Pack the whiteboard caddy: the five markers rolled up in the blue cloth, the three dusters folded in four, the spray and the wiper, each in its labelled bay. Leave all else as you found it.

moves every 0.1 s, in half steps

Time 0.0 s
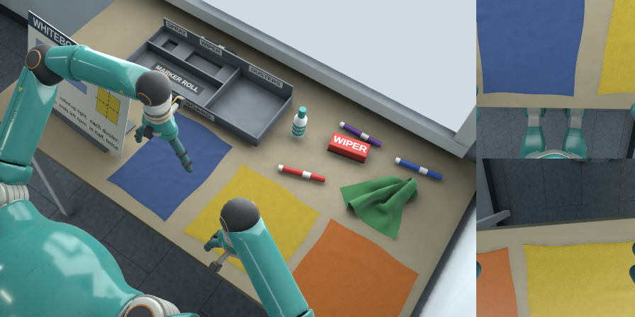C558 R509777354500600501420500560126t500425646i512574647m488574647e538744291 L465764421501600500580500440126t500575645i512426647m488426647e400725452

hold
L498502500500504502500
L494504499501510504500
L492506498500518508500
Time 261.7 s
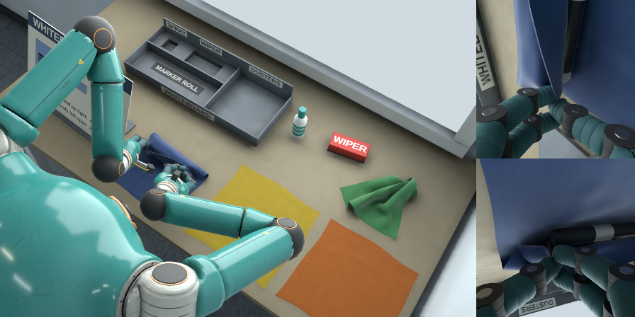C558 R475805428518565573410480540000t500495644i512506646m488504646e534764364 L443805450516569570456569442000t500503645i512495648m488499646e429709457

hold
hold
R500504500500502500500 L500504500
R500506500498502500500 L500508500498502500500
R500508498498502500500 L498510500496502499500
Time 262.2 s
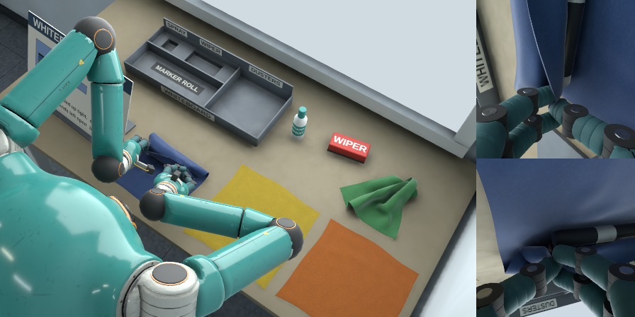C558 R475806428519566573411481541000t500495644i512506646m488504646e534765364 L443806450517570570456569442000t500503645i512495648m488499646e429709457

R500508498498502500500 L498510501496502501500
R500508498496504499500 L500510500496502501500
R502508500 L500508500
R502506500 Lt500476485i500522488m500518490
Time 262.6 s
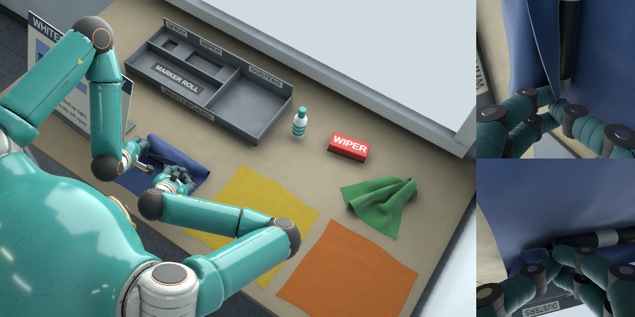C558 R474807428521567572411482543000t500495644i512506646m488504646e533766364 L443808450518571568456568441000t500503645i512495648m488499646e428710458

L500506502498500500500t500478486i500521489m500517491
Lt500480488i500519490m500515492
Lt500481489i500518491m500514493
L500502500m500514492
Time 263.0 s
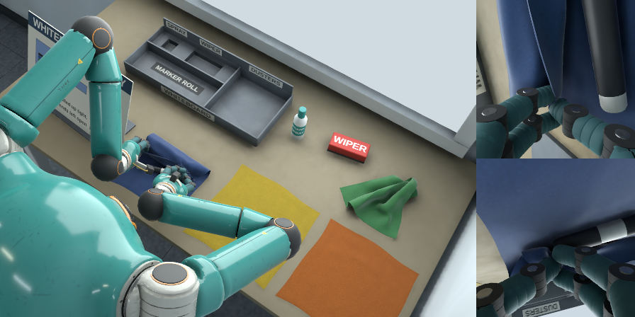C558 R474807428521567571411482543000t500495644i512506645m488504646e533766364 L443808450518572567456567440000t500503645i512495648m488499646e427710459

R502502500 Lt500479488i500519490m500515492
Lt500482490i500517491m500513493
Rt500515491i500488494m500488494 Lt500489493i500511494m500507496
Rt500501498i500500499m500501499 Lt500502498i500500497m500496499
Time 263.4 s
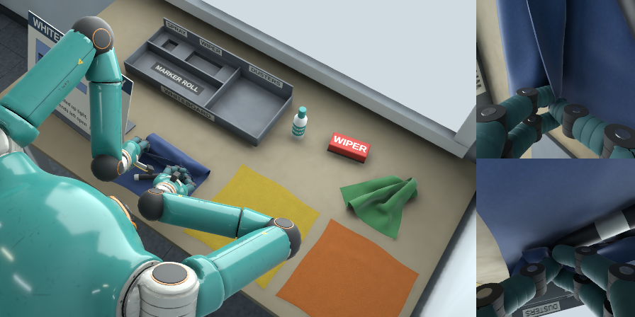C558 R475808428521567571411482543000t500495644i512506646m488504646e533766364 L443808450518572567456567441000t500503645i512494647m488499646e427710459

Rt500490501i500508501m500510501 Lt500511501i500493499m500488501
Rt500488501i500510501m500511501 Lt500512501i500491499m500486501
Rt500488501i500509501m500510501 Lt500512501i500492500m500487501
Rt500495501i500504501m500504501 Lt500505500i500496500m500495500
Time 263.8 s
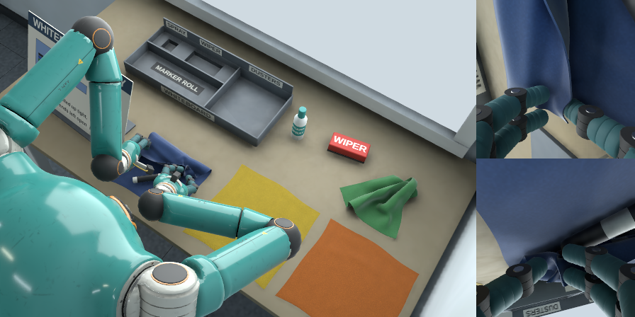C558 R475808428521567571412482543015t500483645i512515646m488515647e533766364 L442809450518572567456567441013t500516645i512486646m488485646e427710459

Rt500499500m500501500 Lt500501500m500499500
Rt500501500
Lt500499500i500501500m500501500
Rt500501500 Lt500499500
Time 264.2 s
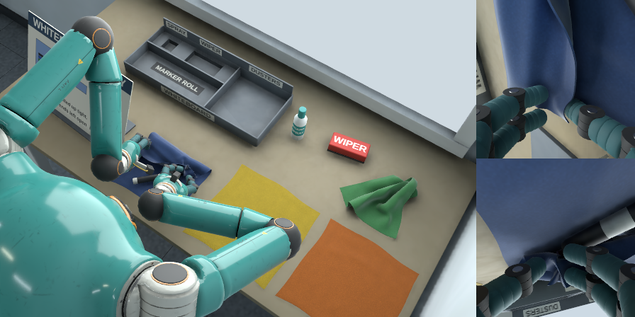C558 R475808428521567571412482543015t500483645i512515647m488515647e533766364 L443808450518572567456567441013t500516645i512486646m488485646e427710459

hold
hold
R499500498 L499500498
R497502495498500501500 L497500495498500501500
R494502492 L494500492497500503500
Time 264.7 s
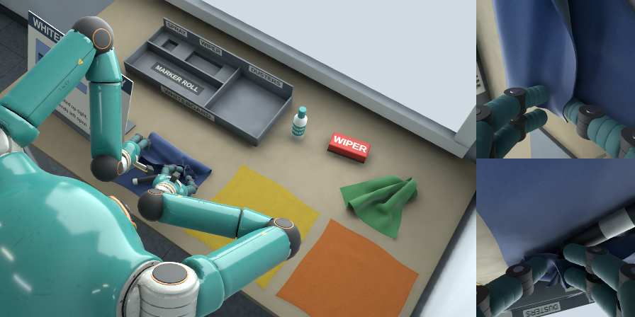C558 R474808427521568571412482543014t500484645i512515647m488515646e532766364 L442809449518572567455567440012t500515645i512486646m488486646e427710459

R492502492495500503500 L494498492497500503500
R492502490493500504500 L492500490495502503500
R493500488493500504500 L490500489493502504500
R491500487490502506500 L490498489490500506500
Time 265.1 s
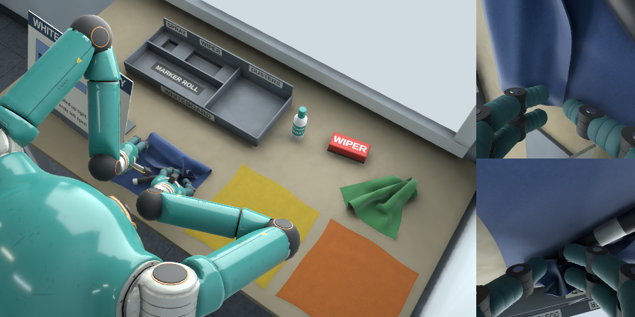C558 R473808425519571568412481544014t500484645i512515647m488515646e532767364 L440808447516575564453563438012t500515645i512486646m488486646e427709459

R489500487485502509500 L493498488488500507500
R489498485483502510500e501492506 L491496487488500507500
R491496485481502512500 L491494487485502509500
R492490490476502515500 L493492488481502512500e459474515
